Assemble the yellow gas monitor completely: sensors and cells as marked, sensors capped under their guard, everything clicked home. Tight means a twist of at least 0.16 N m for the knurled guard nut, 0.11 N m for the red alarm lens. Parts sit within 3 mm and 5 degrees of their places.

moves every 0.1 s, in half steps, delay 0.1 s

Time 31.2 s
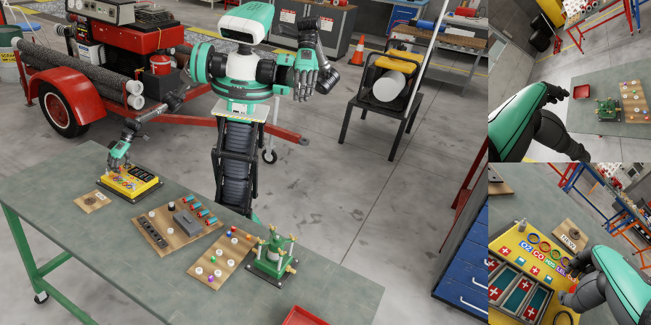C533 R373757611499600499447499415032t515523624i521570625m504570625r487570622l472572609e419712712 L553616542500600500508500600096t515512623i521394624m504394625r487393622l472396602e592630610

R464500535
R444502539
R437504543
R449506537m499495499
R473506521m500498500
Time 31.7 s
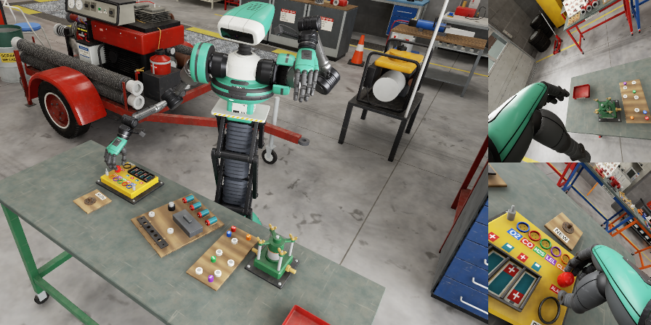C533 R363757619499600499448498415034t515523624i521573626m504571625r487570622l472572609e415709716 L553616542500600500508500600096t515512623i521394624m504394625r487393622l472396602e592630610

Ri500496499
R498498501i500498500
hold
R497498490
R492498473i500501500
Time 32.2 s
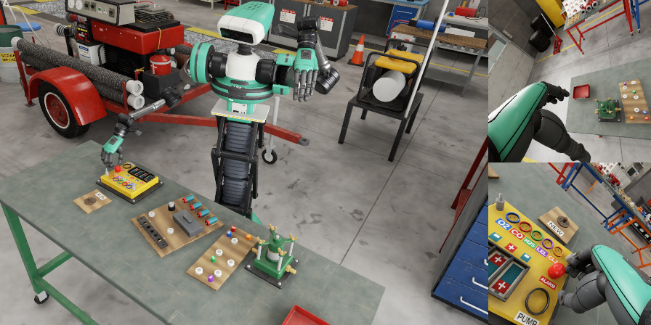C533 R361758621499600499447499415031t515523624i521569625m504570625r487570622l472572609e414708716 L553616542500600500508500600096t515512623i521394624m504394625r487393622l472396602e592630610

R504498461i500501500
R531498461
R556500465m500501500
R572502466m501506501
R557498483
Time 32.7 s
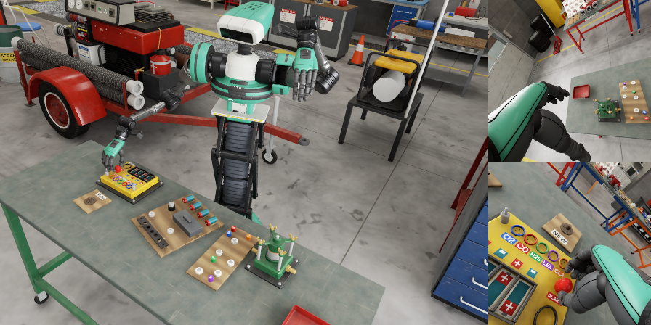C533 R368757612499600499447499415032t515523624i521570625m504569625r487570622l472572609e417711711 L553616543500600500508500600096t515512623i521394624m504394625r487393622l472396602e592630610

R532498508
R496500527
R463502536m500499500
R442502540
R439502542502502499500
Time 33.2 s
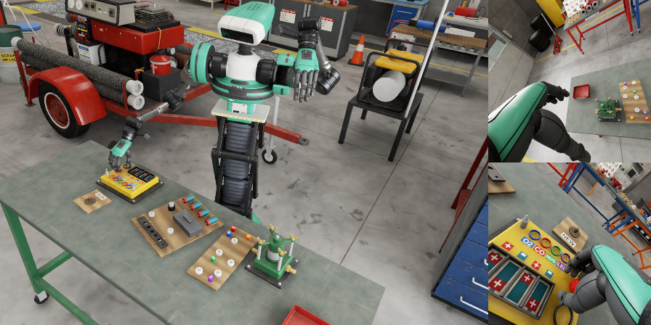C533 R371757615499600499448499415032t515523624i521570625m504570625r488573622l472572609e418711714 L553616542500600500508500600096t515512623i521394624m504394625r487393622l472396602e592630610

R448506526
R463506495i499497500
R495502469i500497499
R531498461i500499500
R556498465
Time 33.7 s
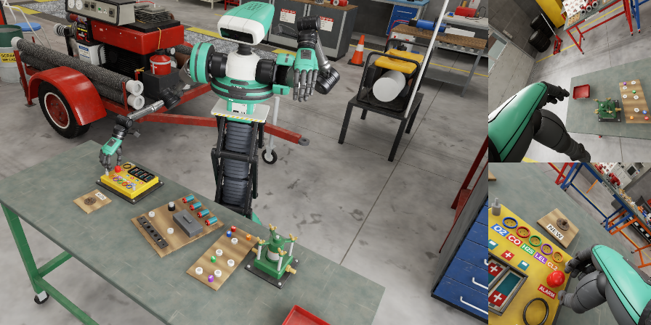C533 R361758616499600500446500416030t515523624i521570625m503567624r487570622l472572609e414709712 L552616543500600500508500600096t515512623i521394624m504394625r487393622l472396602e592630610

R574500465m501506501
R556498481m500502501
R531498506
R496500527
R464502538
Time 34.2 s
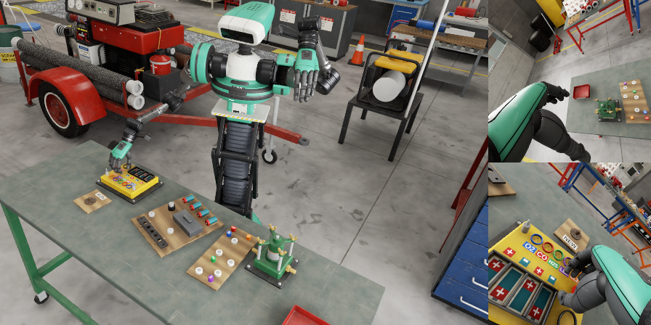C533 R374757612499600500447499415032t515523624i521570626m504570626r487570622l472572609e418712713 L553616542500600500508500600096t515512623i521394624m504394625r487393622l472396602e592630610

R444500539
R437502543
R446506527m499496499
R463506495m500498499
R496502468i499497499
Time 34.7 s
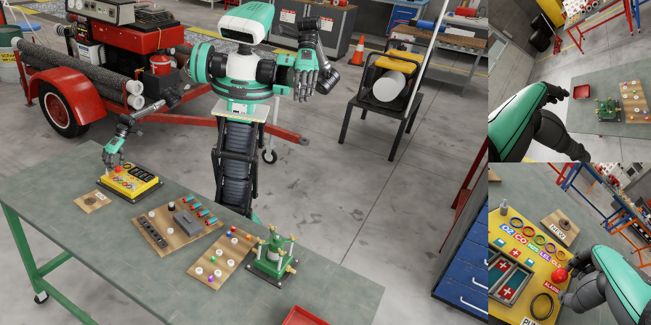C533 R361758619499600500447499415032t515523624i521571626m504570626r487570622l472572609e413708714 L553616542500600500508500600096t515512623i521394624m504394625r487393622l472396602e592630610

R531498461i500499500
R556498465m500501500
R574500465m501506502
R556498481
R531498506
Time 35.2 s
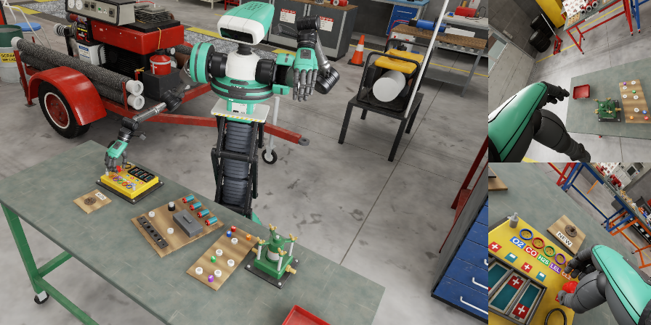C533 R372758611499600500447499415032t515523624i521569626m504570625r487570622l472572609e417712711 L553616543500600500508500600096t515512623i521394624m504394625r487393622l472396602e592630610

R496500527
R464502538m500499500
R444500539
R437502543
R448506526m500496499
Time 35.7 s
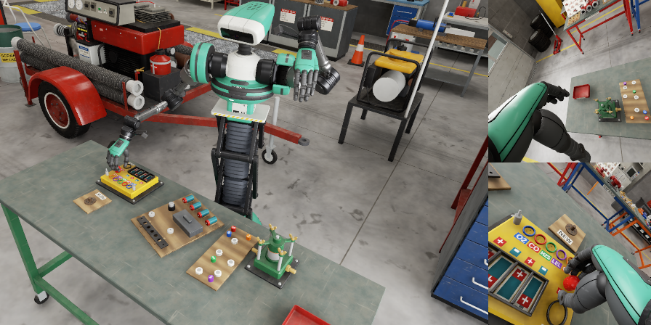C533 R366757617499600499447499415033t515523624i521570626m504572626r487571622l472572609e415709716 L553616542500600500508500600096t515512623i521394624m504394625r487393622l472396602e592630610

R464506497
R495502469i499497499
R530498459i500500499
R557498462m500501500
R574500465i500501500
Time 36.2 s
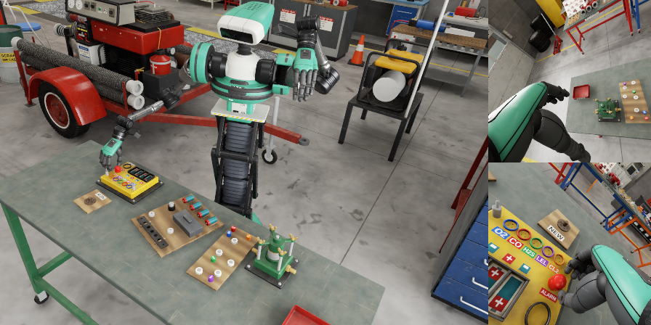C533 R364758614499600499446499416030t514523624i521569625m504566624r487570622l472572609e415710711 L552616543500600500508500600096t515512623i521394624m504394625r487393622l472396602e592630610

R557500483
R531500506
R496500527
R464500538
R444500539
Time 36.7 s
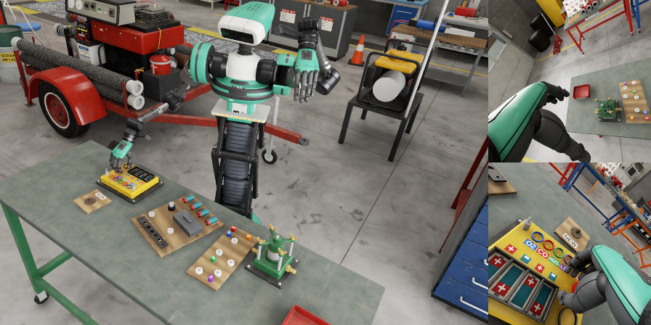C533 R373758614499600499447499415032t515523624i521570625m504570625r488572622l472572609e417711714 L553616542500600500508500600096t515512623i521394624m504394625r487393622l472396602e592630610

R437502543
R451504536m499496499
R475504520
R492502507i500496500m500499500
hold
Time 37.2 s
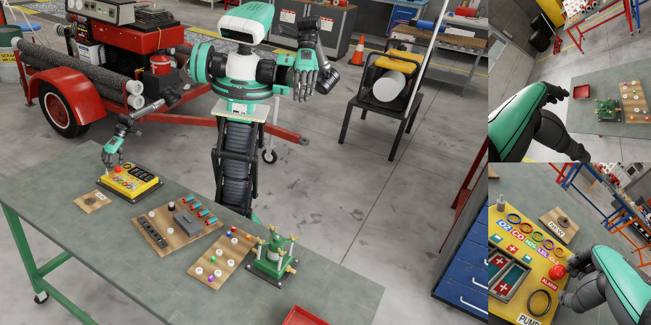C533 R362758621500600500447499415032t515523624i521571625m504570625r487570622l472572609e414708717 L553616542500600500508500600096t515512623i521394624m504394625r487393622l472396602e592630610

Ri500499500
hold
hold
R501498497
hold
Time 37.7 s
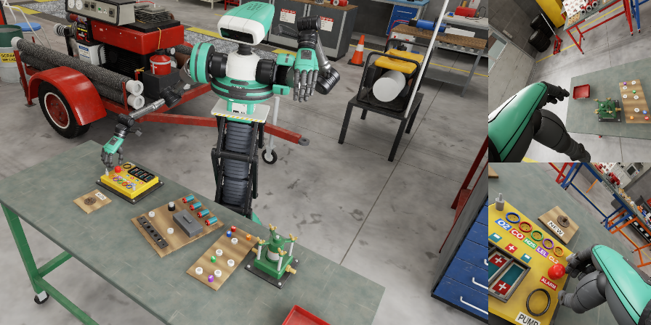C533 R361758621499600500447499415031t515523624i521569625m504570625r487570622l472572609e414708717 L553616542500600500508500600096t515512623i521394624m504394625r487393622l472396602e592630610

hold
hold
R493502483
R492502468500498500500
R516502462
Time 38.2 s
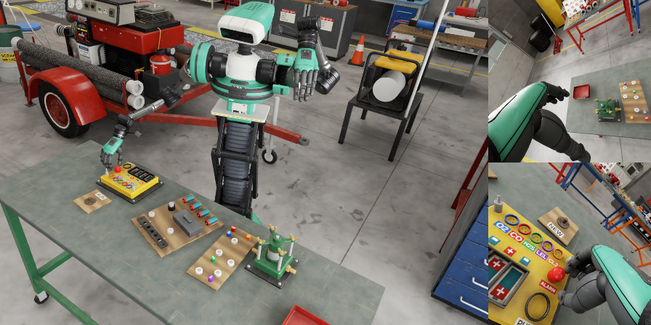C533 R360758617499600500447499415031t515523624i521569625m504570625r487570622l472572609e412708713 L553616543500600500508500600096t515512623i521394624m504394625r487393622l472396602e592630610

R546502464
R570502462
R571502468m502506501
R546498493m500502500
R517500518
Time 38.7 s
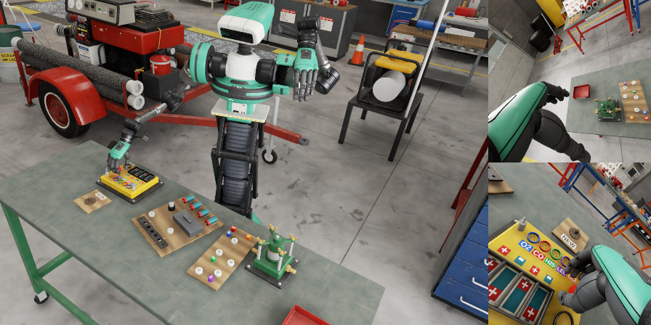C533 R374758611499600500447499415032t515523624i521569625m504570625r487570622l472572609e417711712 L553616542500600500508500600096t515512623i521394624m504394625r487393622l472396602e592630610

R480500534499500498500
R451500540
R437502543
R439504538m500497500
R456506510
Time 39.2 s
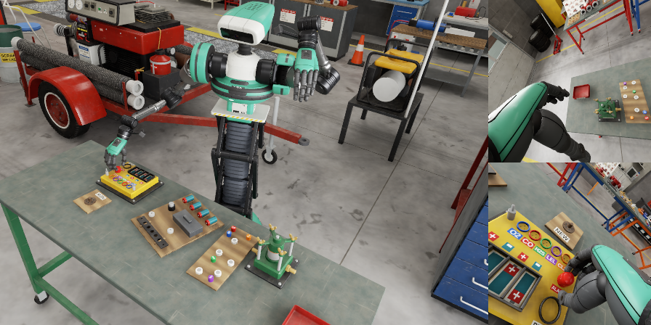C533 R363758619500600499448499415034t515523624i522573626m504571625r487570622l472572609e414708716 L553616542500600500508500600096t515512623i521394624m504394625r487393622l472396602e592630610

R476506481
R514500463
R545498462
R569498463m501502500
R573500467m501507501
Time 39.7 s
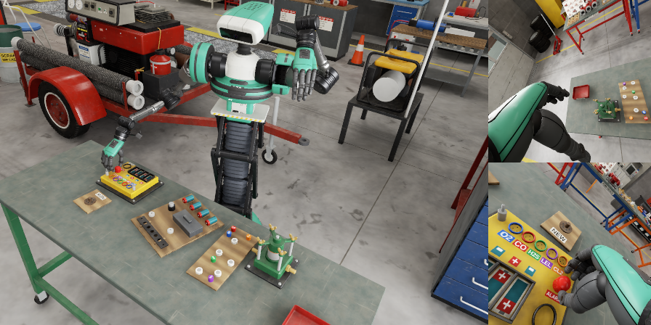C533 R366758614500600499447499415030t515523624i521569625m503567625r487570622l472572609e413709712 L552616543500600500509500600096t515512623i521394624m504394625r487393622l472396602e592630610

R546500493m500502500
R516500517
R480500534
R451500540
R439502542
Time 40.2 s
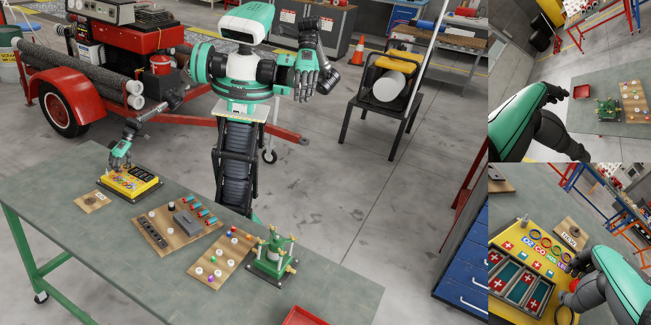C533 R370758615500600499448499415033t515523624i521569625m504572625r488572622l472572609e416710715 L553616542500600500508500600096t515512623i521394624m504394625r487393622l472396602e592630610

R440504539m500497500
R462506527i500499500m500496500
Rm500499500
R496502505i500496500
hold
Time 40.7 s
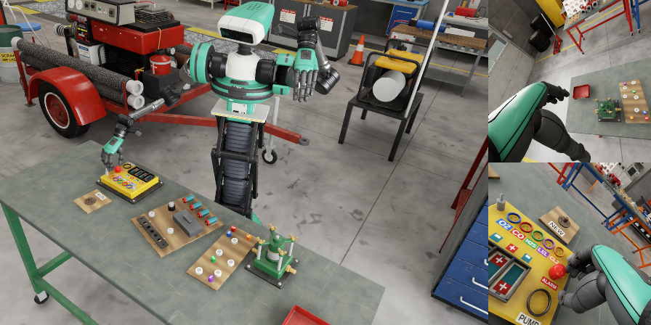C533 R361758621500600499448499415032t515523624i521571626m504569625r487570622l472572609e413707717 L553616542500600500508500600096t515512623i521394624m504394625r487393622l472396602e592630610

R503498496
R515498478i500500499
R527500462501498502500
R524502469500484500500
R511506487500470500500i500499500
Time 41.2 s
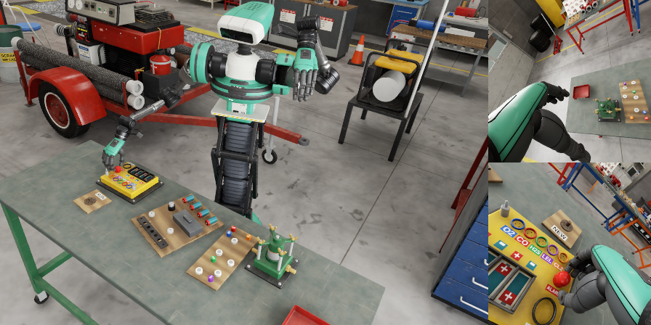C533 R365759616499600500449499414032t515523624i521570625m504570625r487570622l472572609e413708715 L553616543500600500508500600096t515512623i521394624m504394625r487393622l472396602e592630610

R502506499500464500500
R499508503500466500500
R498504501497480499500
R499502498499492498500r500503500
hold
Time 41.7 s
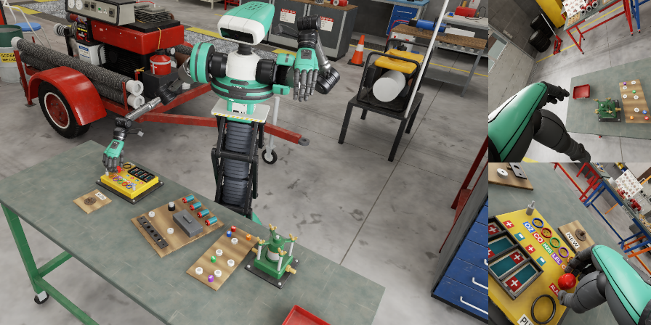C533 R365760616499600499472499404032t515523624i521569625m504570625r488568621l472572609e408704715 L553616543500600500508500600096t515512623i521394624m504394625r487393622l472396602e592630610

R499500498t500502500i500498500m500497500r500498500l501497500
Rt500508500i500493500m500495500r500496501l501495500
Rt500510500i500491500l500495500
Rt500504500i500496500m500495500r500495500l500495500
Rt500502499i500499499m500499499r500496500l500495500
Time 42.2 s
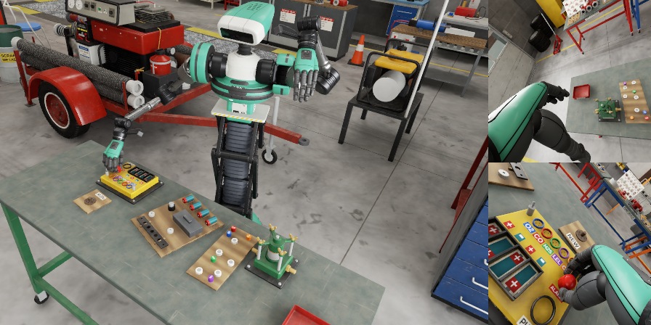C533 R365760616500600499472499404023t515528625i521565626m504566626r488564622l472567609e408704715 L553616542500600500508500600096t515512623i521394624m504394625r487393622l472396602e592630610

Rt501511497i500495498m500497499
Rt502520494i500490497m500495498
Rt502521493i499488497m500494498l500499500
Rt502521493i499487497m500493498r500499500l500498500
Ri499487496m501492497r500498500
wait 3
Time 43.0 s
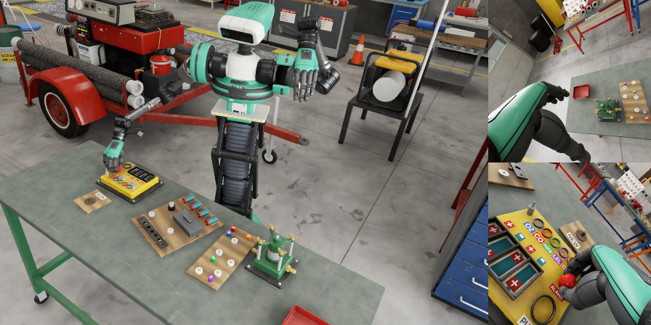C533 R365760616500600499472499404020t516530624i521565625m504565625r488559622l473561609e408704715 L553616542500600500508500600096t515512623i521394624m504394625r487393622l472396602e592630610

hold
R498500501
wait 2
R498500501500516500500
R498500501500532500500
R500500500500540500500
R497500499501540502500
R497500499501540502500
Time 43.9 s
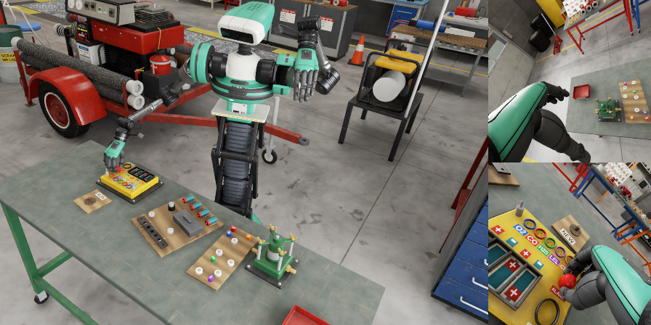C533 R365760616500600499452499413020t513530624i522564625m504566625r488559622l473561609e413708714 L553616542500600500508500600096t515512623i521394624m504394625r487393622l472396602e592630610

R497500499500538500500
R496500502500530500500
R498500501500492500500t507521493
hold
R498500501500490500500t508521493
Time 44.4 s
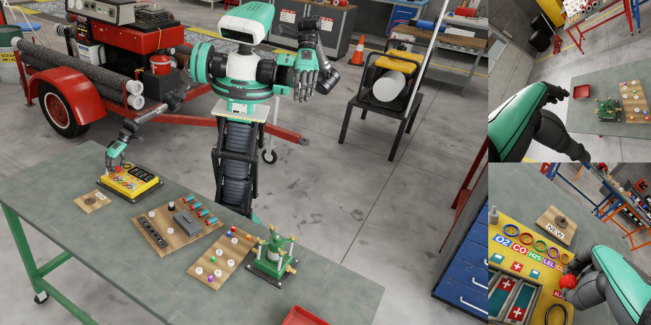C533 R365760615500600499439499421020t512530624i522564625m504566625r488559622l473561609e416710713 L553616542500600500508500600096t515512623i521394624m504394625r487393622l472396602e592630610

hold
hold
R498498501t505514496i499492498m500495499
R498496501t501503500i500498500m500499500
Rt500499500i500501500m500501500r500501500l500501500
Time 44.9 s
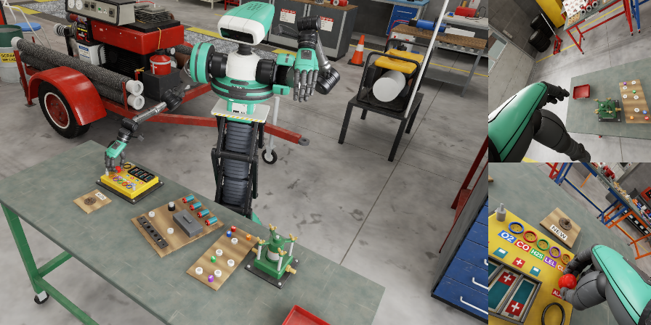C533 R365760615500600499440499420020t513530624i522564625m504566625r488559622l473561609e416710713 L553616542500600500508500600096t515512623i521394624m504394625r487393622l472396602e592630610

Rt500499500i500501500m500501500r500502500l500502500
R498496501t500499499i500502499m500502499r500503500l500503500
Rt500498500i500502500m500503500r500503500l500503500
Rt500497500i500504500r500504500l500504500
R500496500t500497500
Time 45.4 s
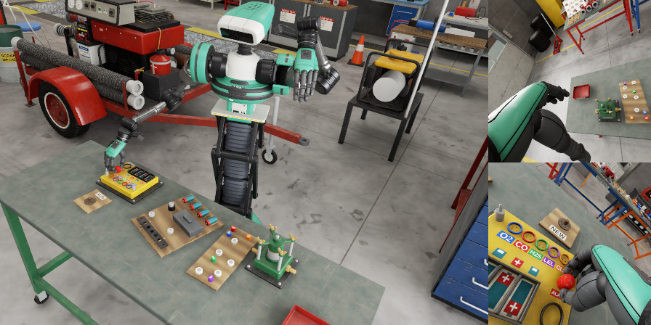C533 R365759616500600499440499420027t513527624i522567625m504569625r488562622l472565609e415710713 L553616542500600500508500600096t515512623i521394624m504394625r487393622l472396602e592630610

R500486500t501497500i500501500r500504500l500504500
R500472500i499500500r500507500l500506500
R502452499t502499500i499500500
R502440499
R500458500t501500500
